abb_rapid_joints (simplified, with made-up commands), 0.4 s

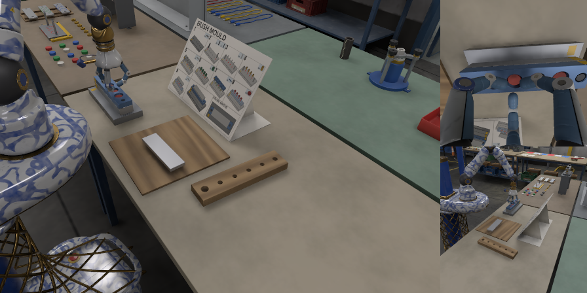R joints -46 36 -22 115 24 33 -38, 432 193 87, 1 0 -100, 70 71 1, 23, tips 0 -20 133, 18 9 133, -17 9 133. Torso joints 576. Base. Camera -96 -787 707, 58 50 -64, 68 -74 3
MoveAbsJ [-45.5,35.8,-22.0,114.8,23.6,33.1,-37.8], v10, fine, tool0;
g_MoveTo 23.5;
Set_thumb [0.0,-20.0,132.5];
Set_index [17.7,9.5,133.1];
Set_middle [-16.9,8.8,132.9];
Set_torso [575.8];
Set_base [0.0,0.0,0.0];

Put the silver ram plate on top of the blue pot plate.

MoveAbsJ [-42.9,31.8,-26.5,120.6,26.3,32.8,-38.4], v150, fine, tool0;
g_MoveTo 41.7;
Set_thumb [0.0,-29.2,132.5];
Set_index [25.3,14.3,133.1];
Set_middle [-25.5,14.5,132.8];
Set_base [0.1,0.0,0.0];
